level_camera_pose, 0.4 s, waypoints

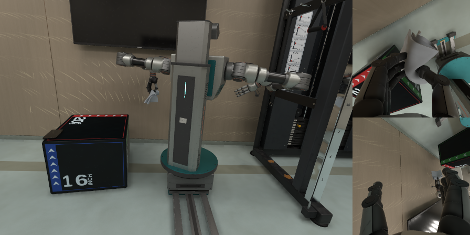R 579 230 1597, -64 57 51, -62 0 -78, 126, tips 0 -76 145, 23 74 147, 0 74 147, -23 74 147. L -214 300 1778, 0 100 0, 90 0 -43, 16, tips 0 16 145, 23 -15 147, 0 -18 147, -23 -15 147. Base. Camera 944, 2 29 96, 100 -6 0
R645558649436557551438500422126t500500500i500500500m500500500r500500500 L447575695500600500590500457016t500500500i500500500m500500500r500500500 B500500500

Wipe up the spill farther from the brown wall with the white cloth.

R645558649436557551438500421126 L447575695500600500590500457002t500498499i500502499m500503499r500500499 B502500362
